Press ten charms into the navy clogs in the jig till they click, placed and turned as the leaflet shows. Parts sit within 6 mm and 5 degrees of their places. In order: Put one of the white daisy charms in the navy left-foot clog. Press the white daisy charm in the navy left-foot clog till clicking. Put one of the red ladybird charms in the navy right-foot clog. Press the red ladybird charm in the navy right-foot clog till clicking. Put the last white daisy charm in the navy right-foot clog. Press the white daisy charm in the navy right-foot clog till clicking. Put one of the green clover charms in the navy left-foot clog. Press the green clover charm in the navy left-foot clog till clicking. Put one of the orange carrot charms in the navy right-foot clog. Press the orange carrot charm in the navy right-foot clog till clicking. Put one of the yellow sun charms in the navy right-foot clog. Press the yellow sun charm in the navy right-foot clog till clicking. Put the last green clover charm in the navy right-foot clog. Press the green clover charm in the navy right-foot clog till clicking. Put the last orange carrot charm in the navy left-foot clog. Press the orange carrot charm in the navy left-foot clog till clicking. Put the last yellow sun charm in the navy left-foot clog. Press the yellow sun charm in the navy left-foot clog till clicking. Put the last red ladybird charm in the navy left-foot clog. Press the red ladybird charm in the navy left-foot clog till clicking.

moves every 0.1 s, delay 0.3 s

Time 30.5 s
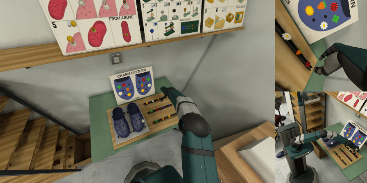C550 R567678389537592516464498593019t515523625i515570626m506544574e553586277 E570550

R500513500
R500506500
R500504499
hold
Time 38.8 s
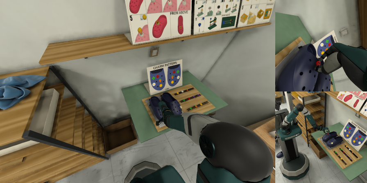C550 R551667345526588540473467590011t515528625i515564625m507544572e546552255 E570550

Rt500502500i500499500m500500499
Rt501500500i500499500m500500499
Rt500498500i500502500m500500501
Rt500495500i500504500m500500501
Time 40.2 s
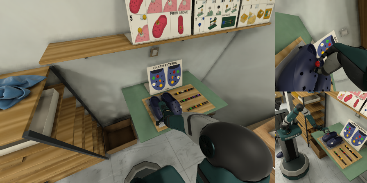C550 R551667345526588540473467591019t514523625i515569626m507544572e546552255 E570550

hold
hold
hold
R501502500
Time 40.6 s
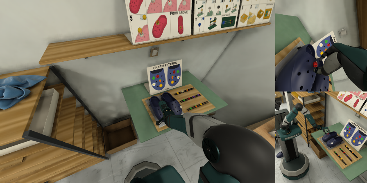C550 R551664344526588540473467590018t515524625i515569626m507544573e546550253 E570550

R501504500
R500505501
R500505501
R500503501
R500502501
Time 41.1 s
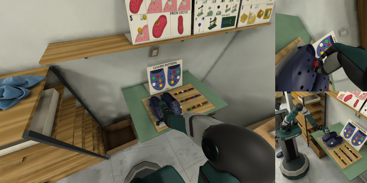C550 R551665344526588540473467591017t515524625i515569626m507544574e546551254 E570550

hold
hold
Rt500504500i500497500
Rt500506500i500494500
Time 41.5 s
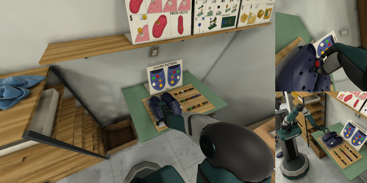C550 R551667345526588540473467591017t515524625i515569626m507544574e546552255 E570550

Rt500507500i500494500
Rt500506500i500494500
Ri500499499
Rt501503499i501497499
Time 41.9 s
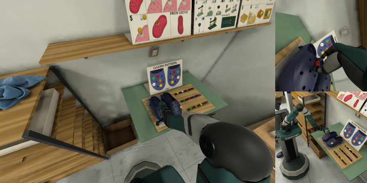C550 R551667345526588540473467591012t515528625i515565626m507544574e546552255 E570550

R500500500m500499499
Rm500499498
hold
hold
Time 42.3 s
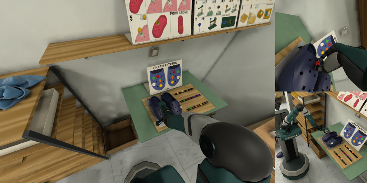C550 R551667345526588540473467591010t515530625i515564626m507544574e546552255 E570550

R500500500499503504500
R501499500497505507500
R501499501496506508500
R501499501496505508500
R501500500498504505500
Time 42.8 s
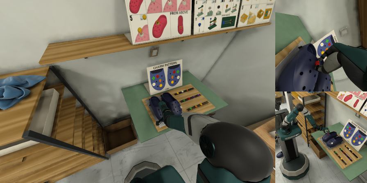C550 R551667345525589539475467591009t515530625i516564626m507543572e547552255 E570550

hold
hold
hold
Rt500502500i500498500
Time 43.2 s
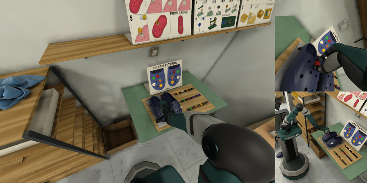C550 R551667345518593533485470594009t515530625i516564626m507543572e547551254 E570550

Rt500501500i500499500
Rt500498500i500501500
Rt500496500i500504500
Rt500495500i500505500
hold
Ri500501500m500500501
Rm500500502
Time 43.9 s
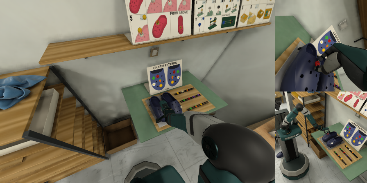C550 R551667345518593533485469594013t515527625i516567626m507543572e547551254 E570550

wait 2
R500499500t500500499
R500497499
R500496499
R501495498
R501494498
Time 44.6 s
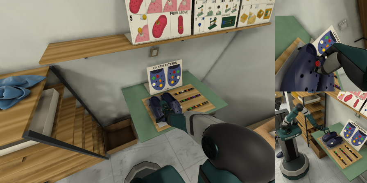C550 R551667345518593533485469594017t515524625i516569626m507543574e547551254 E570550

hold
hold
hold
R501503490
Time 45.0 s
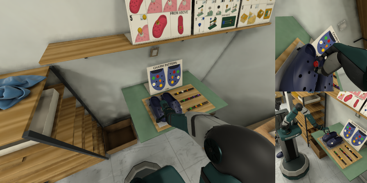C550 R552665344518593533485469594017t515524624i516569626m507543574e547550253 E570550

R502505481
R501504485
R501503495
R500503500
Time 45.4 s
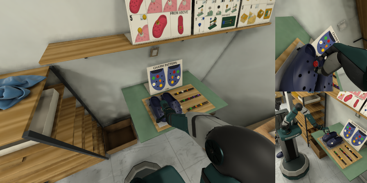C550 R552665343518593533485470594017t515524624i516569626m507543574e547549252 E570550

R500504501
R500509500
R501514500
R501514500i500500499
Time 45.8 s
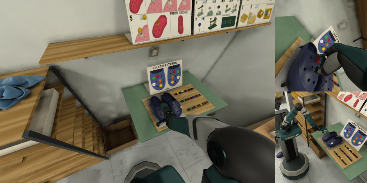C550 R552666339518593533485469594017t515524624i516569626m507543574e547549251 E570550

R501511500
R501501501497500500500i501498500
R500489502i501497500
R492481510496498500500i501496500
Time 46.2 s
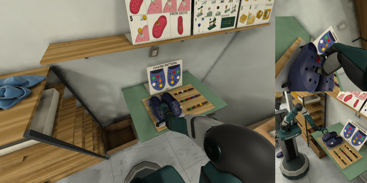C550 R552668340518592535485467593018t515524624i514571625m507543574e547550254 E570550

R482478518494495499500i500499500
R471484529492493499500
R464492537490492499500
R461498540489492499500
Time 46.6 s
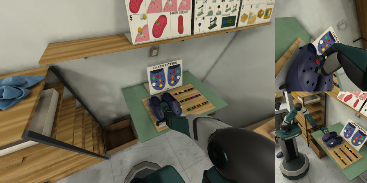C550 R550664341518593532484470594017t515524624i515568625m507543574e546548250 E570550

R460500539490493499500
R460502537490493499500
R463505535491494499500
R471508528494495499500
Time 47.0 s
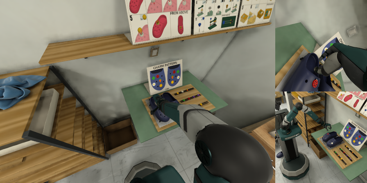C550 R537660355517596521474484595017t515524624i515568625m507543574e541551254 E570550

R479509518497497499500
R489505508499498500500
hold
R499500500
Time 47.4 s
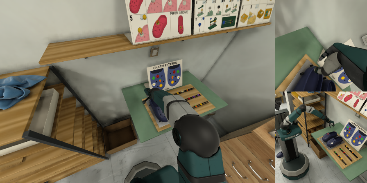C550 R523662369517598509465497594017t515524624i515568625m507543574e536562264 E570550

hold
hold
B505500500
B513500500
B523500500
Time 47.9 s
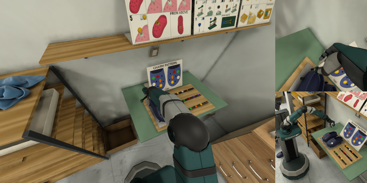C550 R520664371517598508463498593017t515524624i515568625m507543574e534565267 E570550

B532500500
B541500500
B548500500
B555500500
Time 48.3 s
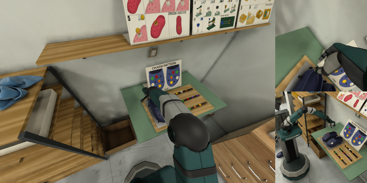C550 R520663371517598509463498593017t515524624i515568625m507543574e535565267 E570550

B561500500
B565500500
B568500500
B570500500
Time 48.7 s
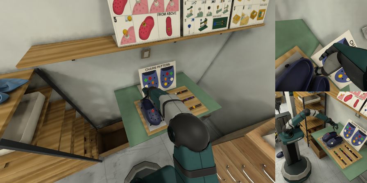C550 R520663371517598509463498593017t515524624i515568625m507543574e535565267 E570550

B571500500
B570500500
B567500500
B564500500
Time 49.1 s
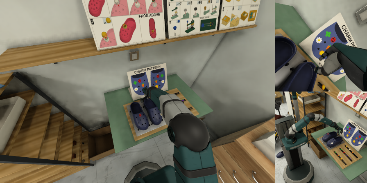C550 R520663371517598509463498593017t515524624i515568625m507543574e535565267 E570550

B559500500
B553500500
B546500500
B538500501
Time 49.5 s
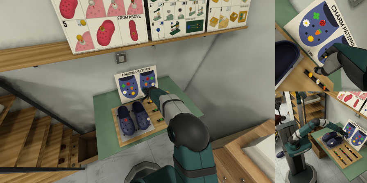C550 R519664371517598509463498593017t515524624i515568625m507543574e534565266 E570550

B529500501
B519500500
B510500500
hold
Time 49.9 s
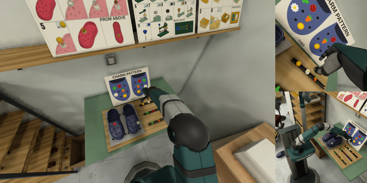C550 R519664371517598509463498593017t515524624i515568625m507543574e534565266 E570550

hold
hold
hold
R500502500t500498500i500503500
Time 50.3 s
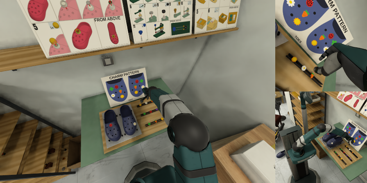C550 R519664371517598509463498593017t515524624i515568625m507543574e534565266 E570550

R500511499t500497500
R500523499m499500500
R500535500
R500541500
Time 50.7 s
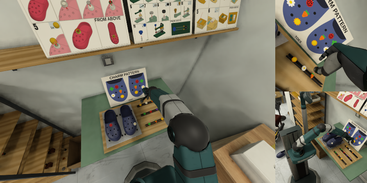C550 R519664371517598509463498593017t515524624i515569625m507543574e534565267 E570550

R500539499
R500533499
R500524499
R500515500
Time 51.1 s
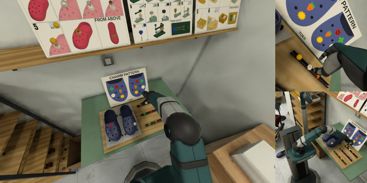C550 R519677371517598508463499593021t515522624i515571625m506543574e534572271 E570550

R500508500
R500504500
hold
R500500499
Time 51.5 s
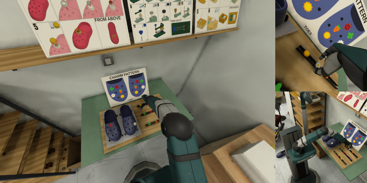C550 R520688371517598508463498593021t515522624i515571625m506543574e533579274 E570550

R500500499
hold
hold
R501490500
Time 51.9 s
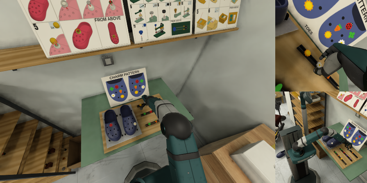C550 R519689371517598509463498593021t515522624i515571625m506543574e533580275 E570550

R501480500
R502473500
R503473500
R504478500500501500500
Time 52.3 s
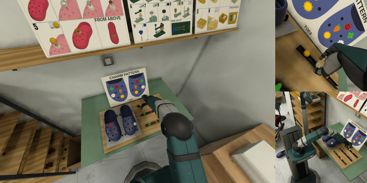C550 R520686371517598509463498593021t515522624i515571625m506543574e533579274 E570550

R504485500
R503493500
hold
hold
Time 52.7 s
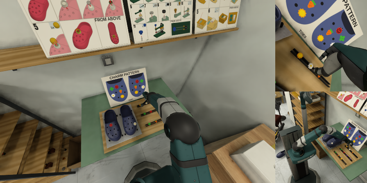C550 R521677371517598509464498593021t515522624i515571625m506543574e534572271 E570550

hold
R500509500
R500519501
R500526501
R500526501
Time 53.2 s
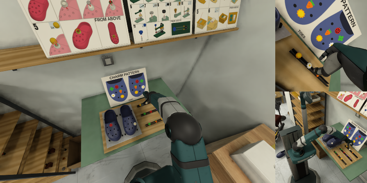C550 R521676371517598509464498593021t515522624i515571625m506543574e535571270 E570550

R500519500
R500512499
R500507499
R500504500
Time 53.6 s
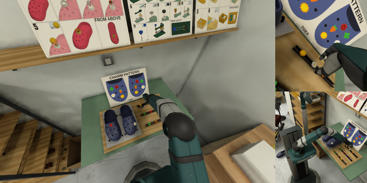C550 R521685371517598509464498593021t515522624i515571625m506543574e534577274 E570550

hold
hold
hold
hold
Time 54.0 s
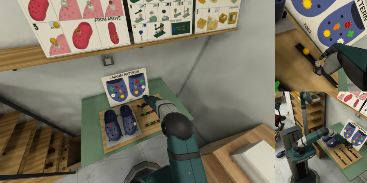C550 R521689371517598509464498593021t515522624i515571625m506543574e534580275 E570550

hold
Rt501505500i500496500
hold
Rt500504500i499496500
Rt500503500i500496500
Rt500503500i500496500
Rt500503500i500495500
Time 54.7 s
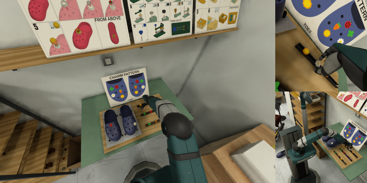C550 R521689371517598509464498593016t515525624i516569625m506543574e534580275 E570550

Rt500503500i500495500
Rt500499500i500499500
Rt500501500i500498499m500500499
Rt500503500i500496499m500500498
